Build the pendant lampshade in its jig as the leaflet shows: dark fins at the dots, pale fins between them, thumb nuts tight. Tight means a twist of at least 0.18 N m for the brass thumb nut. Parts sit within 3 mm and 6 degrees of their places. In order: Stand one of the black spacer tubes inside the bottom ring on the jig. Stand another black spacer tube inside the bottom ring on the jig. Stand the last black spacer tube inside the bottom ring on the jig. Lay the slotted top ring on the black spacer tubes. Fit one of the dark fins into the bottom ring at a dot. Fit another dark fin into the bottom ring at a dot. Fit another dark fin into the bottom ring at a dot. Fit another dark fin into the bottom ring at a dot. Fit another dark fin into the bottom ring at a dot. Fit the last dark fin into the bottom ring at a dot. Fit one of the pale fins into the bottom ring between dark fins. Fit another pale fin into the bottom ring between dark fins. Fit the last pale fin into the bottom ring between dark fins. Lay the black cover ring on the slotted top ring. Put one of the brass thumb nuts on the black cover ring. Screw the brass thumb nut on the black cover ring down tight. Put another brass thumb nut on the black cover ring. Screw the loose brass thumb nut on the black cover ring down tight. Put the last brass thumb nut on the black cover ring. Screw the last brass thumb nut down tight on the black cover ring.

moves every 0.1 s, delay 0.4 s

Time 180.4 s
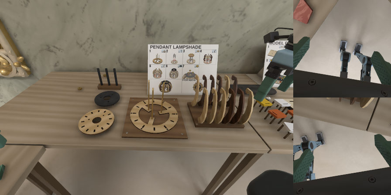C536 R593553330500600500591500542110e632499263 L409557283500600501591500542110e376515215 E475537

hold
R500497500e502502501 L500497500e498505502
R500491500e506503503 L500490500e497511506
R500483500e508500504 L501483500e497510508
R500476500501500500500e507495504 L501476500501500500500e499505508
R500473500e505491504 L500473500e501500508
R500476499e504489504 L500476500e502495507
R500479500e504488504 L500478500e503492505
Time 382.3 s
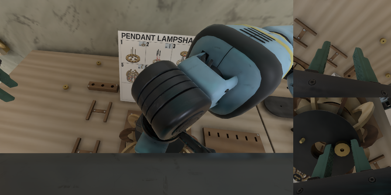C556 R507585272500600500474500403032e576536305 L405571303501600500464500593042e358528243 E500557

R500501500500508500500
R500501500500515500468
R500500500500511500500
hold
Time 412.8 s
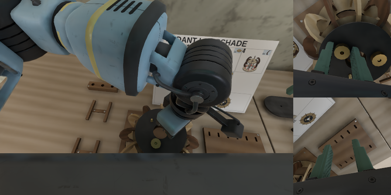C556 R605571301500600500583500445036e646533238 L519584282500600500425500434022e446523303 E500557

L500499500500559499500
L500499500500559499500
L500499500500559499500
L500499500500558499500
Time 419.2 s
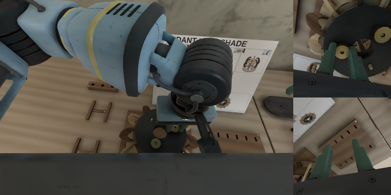C556 R605571301500600500583500445036e646533238 L520584282500600500403500523022e446527304 E500557

L500500500499559499500
L500500500499559499500
L500500500499558499500
L500500500499559499500
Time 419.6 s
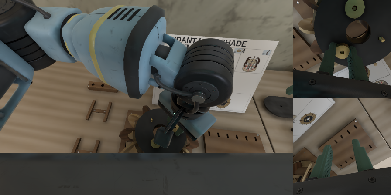C556 R605571301500600500583500445036e646533238 L520584282499600500456499590022e446530304 E500557

L500500500499559499500
L500500501499559499500
L500500501499558499500e500501500
L500500500500557500500
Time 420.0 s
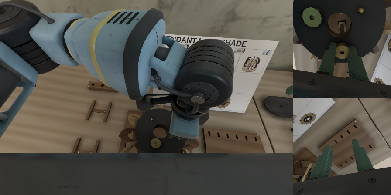C556 R605571301500600500583500445036e646533238 L520584282500600500542500591022e446532304 E500557

L500500500500556500500
L500500500500556499500
L500500500500556499500
L500500500500556499500
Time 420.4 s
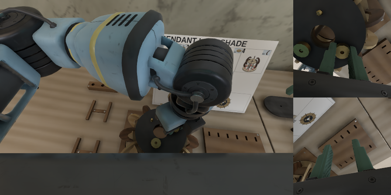C556 R605571301500600500583500445036e646533238 L520584282500600500597500524022e446533304 E500557

L500500500499556499500
L500500500499556499500
L500500500500555499510
L500500500500541499500
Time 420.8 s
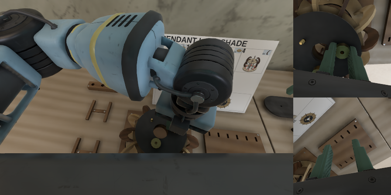C556 R605571301500600500583500445036e646533238 L519584282500600500582500443022e446535304 E500557

L500500500499519500500
hold
hold
L500500500500484500500
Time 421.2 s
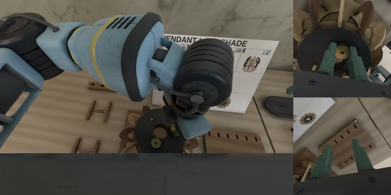C556 R605571301500600500583500445036e646533238 L520584282500600501514501401031e446536304 E500557

L500500500500460500500
L500500500500446500500
L500500500500442501500e500494500
L500500500500441501500
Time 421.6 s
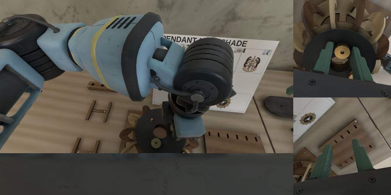C556 R605571301500600500583500445036e646533238 L520584282500600500508500400032e446536304 E500557

L500500500500441500500
L500500500500441500500
L500500500500442501500
L500500500500442501500
